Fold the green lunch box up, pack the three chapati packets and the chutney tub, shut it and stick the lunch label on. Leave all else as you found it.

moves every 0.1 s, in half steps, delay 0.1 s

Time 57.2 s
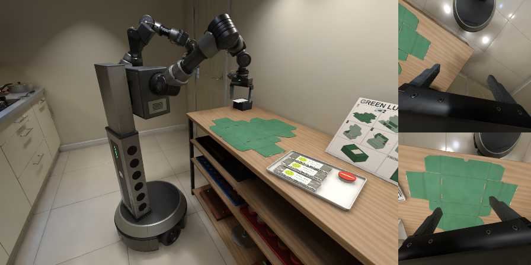C525 R558572516500600500429500571110e525488465 L486553611500600500429500571110e416467611

hold
B500500498
B500500494
B500500487
B500500480
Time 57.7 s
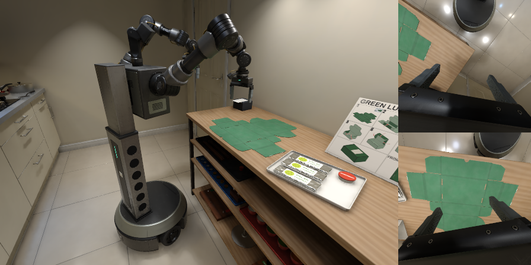C525 R558572515500600500430500571110e524488464 L487553610500600500430500571110e417468611

R500500498 B500500474
B500500467
R500500498 B500500461
L500500498 B500500455
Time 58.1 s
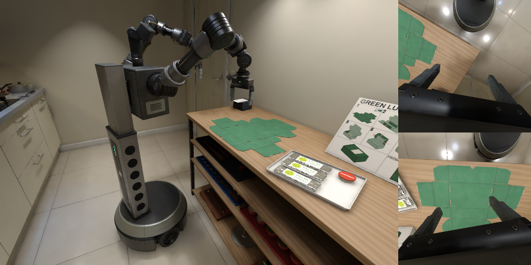C525 R556572501500600500436500577110e519488455 L493553603500600500436500577110e422468610

B500500451
R498500498 B500500445
R498500498 B500500440
B500500436
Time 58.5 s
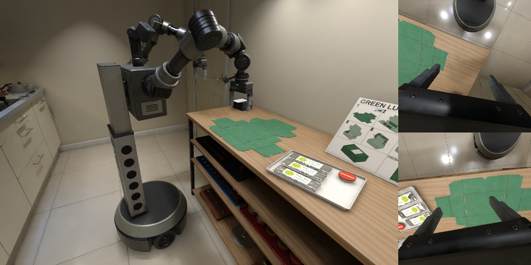C525 R548572475500600500451500587110e502488434 L504553586500600500451500587110e436468605

B500500431
R498498498 B500500427
L500498498 B500500424
B500500421
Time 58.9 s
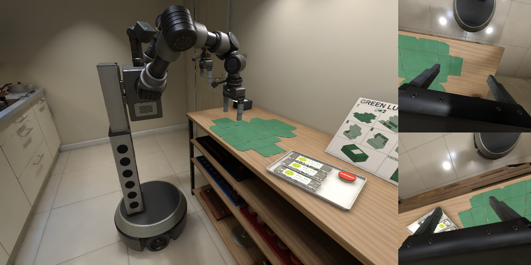C525 R534572449500600500467500595110e485488420 L511553566500600500467500595110e447468598

B500500418
B500500415
B500500415
B500500413
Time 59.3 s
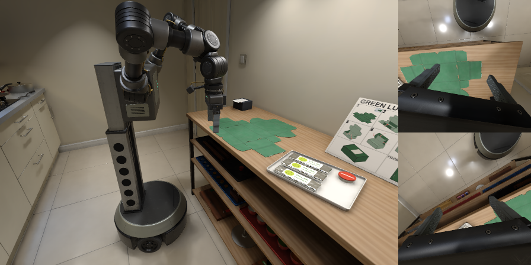C525 R506572416500600500494500600110e446488400 L516553534500600500494500600110e464468581

B500500413
B500500411
B500500413
B500500414
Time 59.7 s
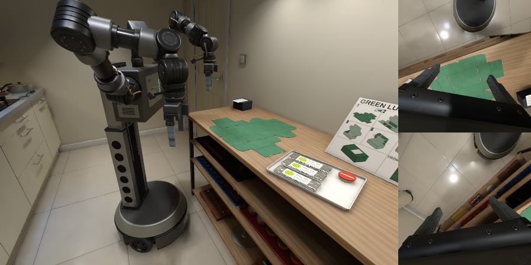C525 R472572393500600500520500598110e411488393 L512553505500600500520500598110e474468564

B500500415
B500500417
B500500420
L500500502 B500500422
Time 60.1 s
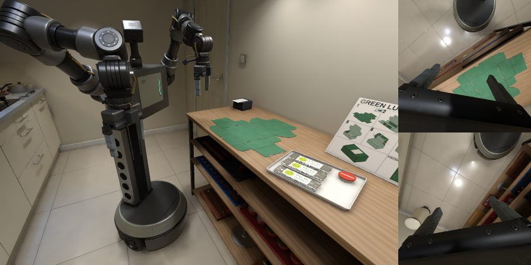C525 R440572381500600500541500591110e384488394 L503553482500600500541500591110e478468550

B500500425
B500500428
B500500433
B500500438
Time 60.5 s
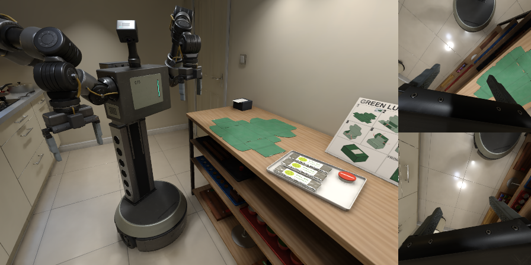C525 R406572376500600500559500580110e353488401 L489553461500600500560500580110e480468532

R502500500 B500500443
L502500502 B500500448
B500500453
L502500502 B500500459
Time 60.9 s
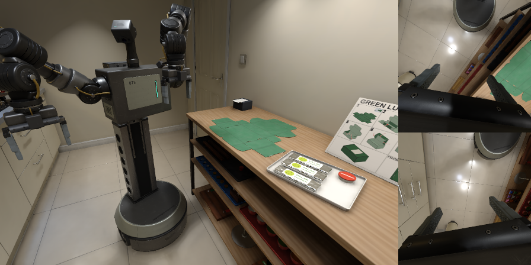C525 R380572377500600500572500569110e331488411 L476553448500600500572500569110e478468519

R502498502 B500500465
B500500471
B500500478
R502500500 L502500502 B500500484
